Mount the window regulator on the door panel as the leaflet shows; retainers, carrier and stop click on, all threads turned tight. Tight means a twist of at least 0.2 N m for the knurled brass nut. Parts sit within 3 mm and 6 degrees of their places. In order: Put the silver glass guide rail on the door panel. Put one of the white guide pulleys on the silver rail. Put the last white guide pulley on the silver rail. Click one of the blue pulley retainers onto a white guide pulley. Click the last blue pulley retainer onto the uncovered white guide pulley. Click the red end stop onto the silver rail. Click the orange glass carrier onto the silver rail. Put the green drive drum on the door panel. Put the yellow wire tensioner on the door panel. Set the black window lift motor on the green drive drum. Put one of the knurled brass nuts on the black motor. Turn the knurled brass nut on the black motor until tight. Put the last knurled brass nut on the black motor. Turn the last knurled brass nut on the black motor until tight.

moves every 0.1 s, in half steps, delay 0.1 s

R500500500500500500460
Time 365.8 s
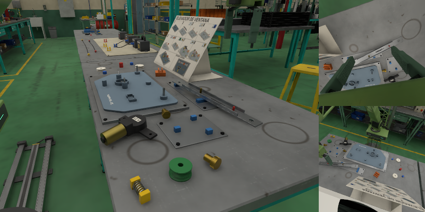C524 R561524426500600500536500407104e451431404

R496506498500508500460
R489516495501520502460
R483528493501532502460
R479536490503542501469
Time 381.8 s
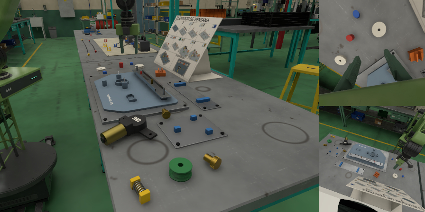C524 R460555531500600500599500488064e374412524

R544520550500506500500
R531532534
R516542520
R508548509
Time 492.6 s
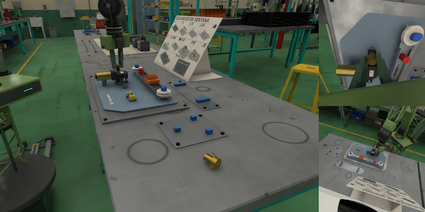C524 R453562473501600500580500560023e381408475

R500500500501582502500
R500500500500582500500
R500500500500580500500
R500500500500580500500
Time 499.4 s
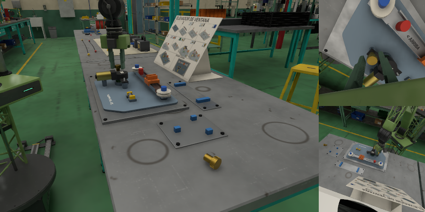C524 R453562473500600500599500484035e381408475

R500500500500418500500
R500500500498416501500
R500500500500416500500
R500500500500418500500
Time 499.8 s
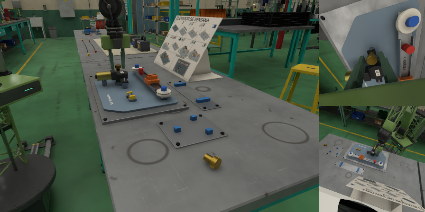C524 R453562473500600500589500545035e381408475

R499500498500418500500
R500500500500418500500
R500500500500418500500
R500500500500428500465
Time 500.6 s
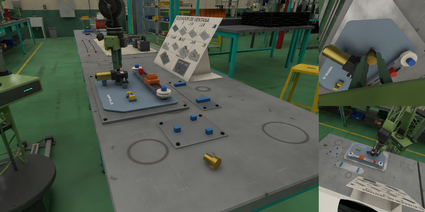C524 R453562473500600500527500596024e381408475

R500498500500582500500
R500498500500584500500
R500498500500584500500
R500498500500584500500
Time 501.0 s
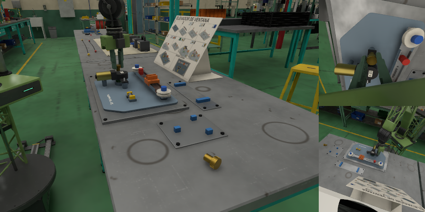C524 R453562473500600500572500569023e381408475

R500498500500582500500
R500498500500582500500
R500498500500584500500
R500498500500584500500
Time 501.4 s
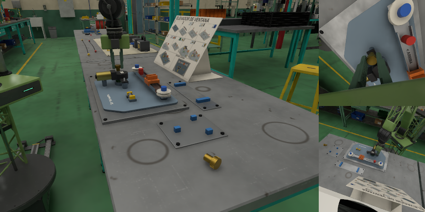C524 R453562473500600500600500506023e381408475

R500498500500582500500
R500498500500582500500
R500498500500584500500
R500498500500584500500
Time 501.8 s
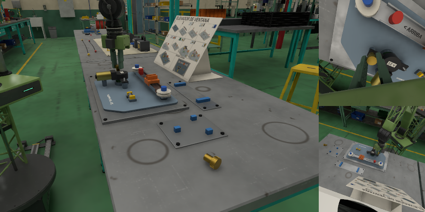C524 R453562473500600500584500446023e381408475

R500498500500582500500
R500498500500582500500
R500498500500584500500
R500498500500584500500
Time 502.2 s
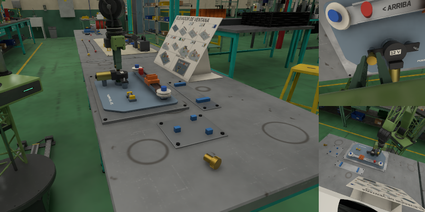C524 R453562473500600500536500407023e381408475

R498498501500582500500
R498498501500582500500
R498498501500584500500
R498498501500584500500
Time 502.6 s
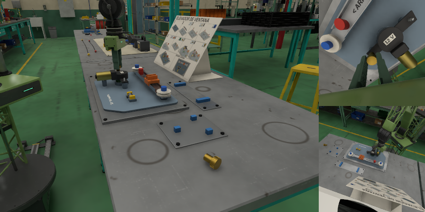C524 R453562473500600500482500402023e381408475

R498498501500582500500
R498498501500582500500
R498498501500584500500
R498498501500584500500
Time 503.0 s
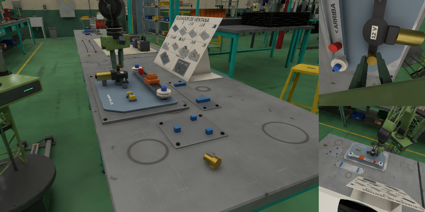C524 R453562473500600500423500437023e381408475

R498498501500582500500
R498498501500582500500
R499498503500582500500
R499498503500582500500
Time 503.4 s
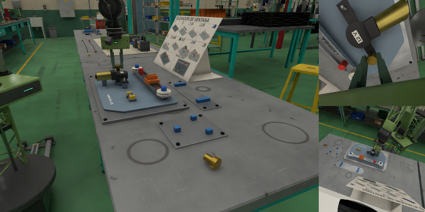C524 R453562473500600500400500494023e381408475

R501498502500580500500
R501498502500580500500
R501498502500580500500
R501498502500580500500
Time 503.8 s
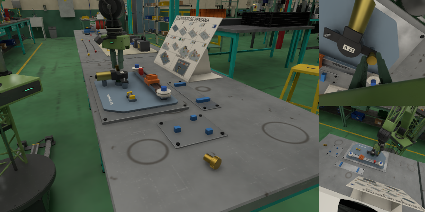C524 R453562473500600500415500552023e381408475

R501498502500578500500
R501498502500578500500
R501498502500582500500
R501498502500576500500
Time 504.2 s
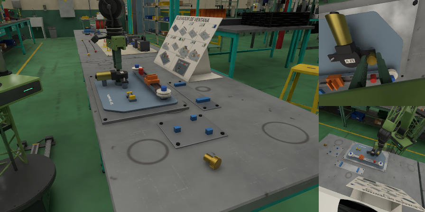C524 R453562473500600500459500591023e381408475

R501498502500544500500
R501498502500514500500
hold
hold
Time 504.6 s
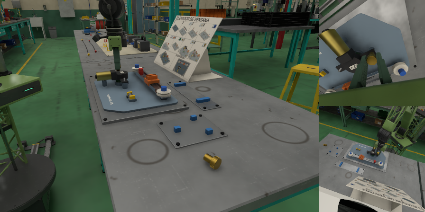C524 R453562473500600500486500599023e381408475

R501498502500498500512
R501498502500490500500
R501498502500462500500
R500498500500432500500
R500500500500418500500
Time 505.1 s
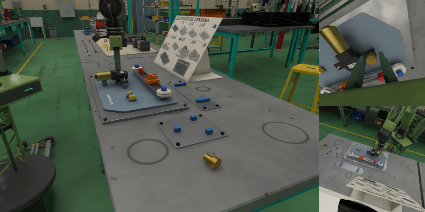C524 R453562473500600500474500597035e381408475

R500500500500416500500
R500500500500418500500
R499500498500418500500
R500500500500418500500
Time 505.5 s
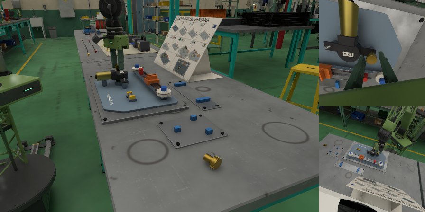C524 R453562473500600500428500569035e381408475

R500500500500418500500
R500500500500418500500
R500500500500418500500
R500500500500418500500
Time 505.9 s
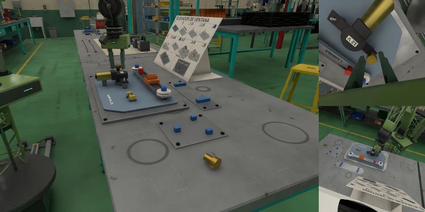C524 R453562473500600500400500506035e381408475

R500500500500418500500
R500500500500418500500
R500500500500418500500
R500500500500418500500
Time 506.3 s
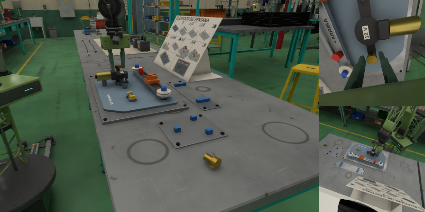C524 R453562473500600500415500447035e381408475

R500500500500418500500
R500500500500416500500
R500500500500416500500
R500500500498418501500
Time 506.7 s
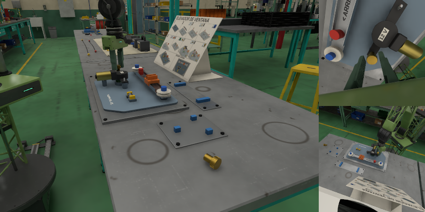C524 R453562473500600500462500407035e381408475

R500500500498418501500
R500500500500418500500
R500500500500418500500
R500500500500418500500
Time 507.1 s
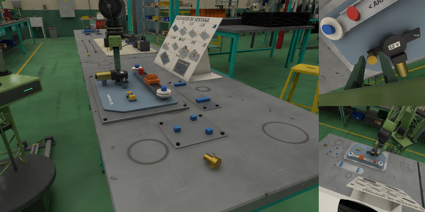C524 R453562473500600500516500401035e381408475

R500500500500418500500
R500500500500418500500
R500500500500418500500
R500500500500418500500
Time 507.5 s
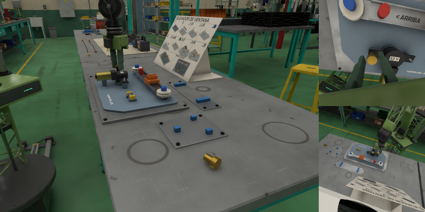C524 R453562473500600500571500429035e381408475

R500500500500418500500
R500500500500418500500
R500500500500416500500
R500500500500416500500
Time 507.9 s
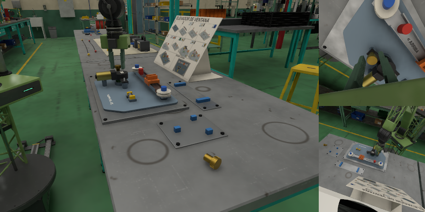C524 R453562473500600500600500491035e381408475

R500500500500418500500
R500500500500418500500
R500500500500418500500
R500500500500418500500
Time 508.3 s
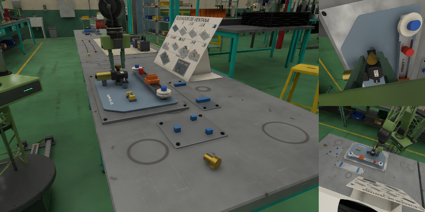C524 R453562473500600500589500545035e381408475

R500500500500418500500
R500500500500418500500
R500500500500428500465
R500500500500456500500
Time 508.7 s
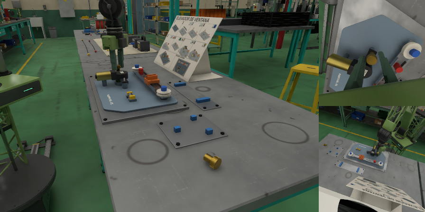C524 R453562473500600500540500592035e381408475

R500500500500494500500
R500500500500538500500
R500500500500570500500
R500498500499582498500
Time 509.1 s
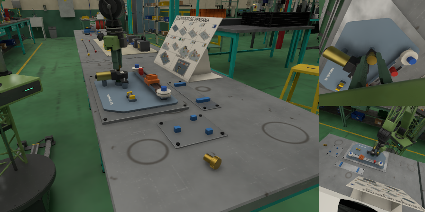C524 R453562473500600500533500594024e381408475

R500498500500584500500
R500498500500584500500
R500498500500584500500
R500498500500582500500
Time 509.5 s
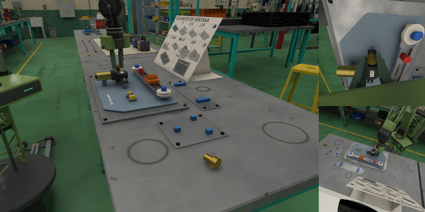C524 R453562473500600500582500557023e381408475

R500498500500582500500
R500498500500584500500
R500498500500584500500
R500498500500582500500
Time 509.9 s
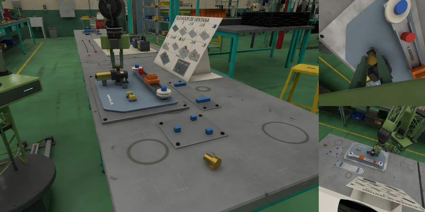C524 R453562473500600500600500498023e381408475

R500498500500582500500
R500498500500584500500
R500498500500584500500
R500498500500582500500
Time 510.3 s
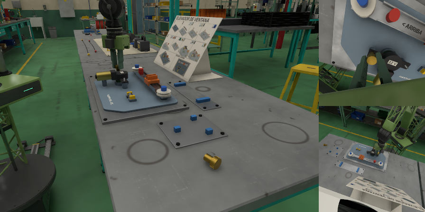C524 R453562473500600500580500439023e381408475

R500498500500582500500
R500498500500584500500
R500498500500584500500
R498498501500582500500
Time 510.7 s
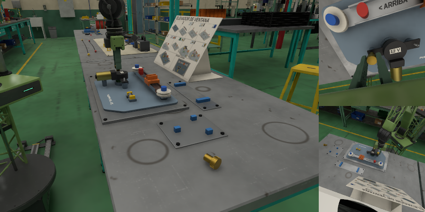C524 R453562473500600500529500404023e381408475

R498498501500582500500
R498498501500584500500
R498498501500584500500
R498498501500582500500
